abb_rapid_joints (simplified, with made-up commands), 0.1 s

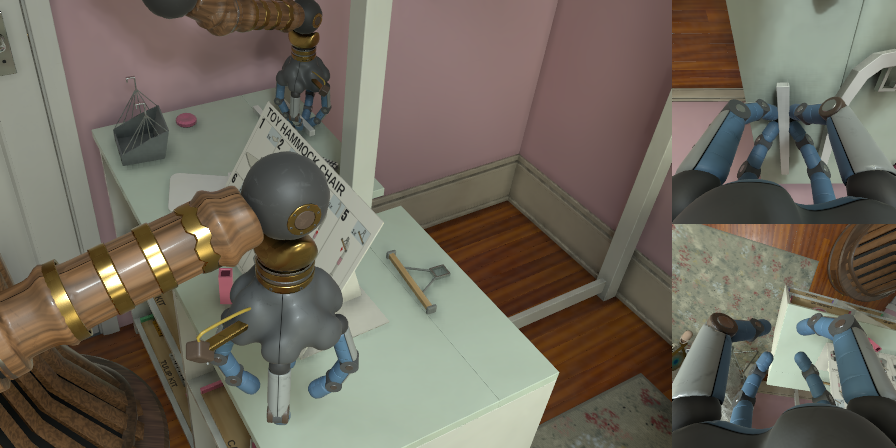R joints 72 52 -89 107 53 -102 -59, 601 -380 331, 0 0 -100, 0 100 0, 57, tips 0 -39 179, 38 0 178, 0 38 178, -38 0 178. L joints 25 34 43 42 -24 -70 21, 555 679 19, 0 0 -100, -25 -97 0, 22, tips 0 21 177, 20 -2 177, 2 -20 176, -20 2 176. Torso joints 614. Base. Camera 645 -913 1038, 1 76 -65, 100 3 5
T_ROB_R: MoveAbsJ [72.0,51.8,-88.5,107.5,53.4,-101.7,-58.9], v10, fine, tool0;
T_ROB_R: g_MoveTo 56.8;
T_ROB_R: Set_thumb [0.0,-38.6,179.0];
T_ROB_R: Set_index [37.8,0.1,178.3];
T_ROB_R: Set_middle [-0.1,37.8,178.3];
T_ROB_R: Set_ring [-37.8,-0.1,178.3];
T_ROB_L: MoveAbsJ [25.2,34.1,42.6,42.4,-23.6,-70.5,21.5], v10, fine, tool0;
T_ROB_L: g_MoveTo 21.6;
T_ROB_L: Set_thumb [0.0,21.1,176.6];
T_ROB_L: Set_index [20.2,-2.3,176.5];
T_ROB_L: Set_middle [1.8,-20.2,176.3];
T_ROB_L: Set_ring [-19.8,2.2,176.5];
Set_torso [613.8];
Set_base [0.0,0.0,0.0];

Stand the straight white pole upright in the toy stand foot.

T_ROB_R: Set_thumb [0.0,-38.3,178.3];
T_ROB_R: Set_index [38.2,0.1,178.4];
T_ROB_R: Set_middle [-0.1,38.2,178.4];
T_ROB_R: Set_ring [-38.2,-0.1,178.4];
T_ROB_L: MoveAbsJ [23.5,33.0,42.9,46.9,-22.6,-73.6,21.0], v200, fine, tool0;
T_ROB_L: g_MoveTo 7.1;
T_ROB_L: Set_thumb [0.0,15.3,173.7];
T_ROB_L: Set_index [11.2,2.7,171.5];
T_ROB_L: Set_middle [-1.4,-11.5,172.4];
T_ROB_L: Set_ring [-11.7,-1.8,172.5];
Set_base [-0.1,0.2,0.0];
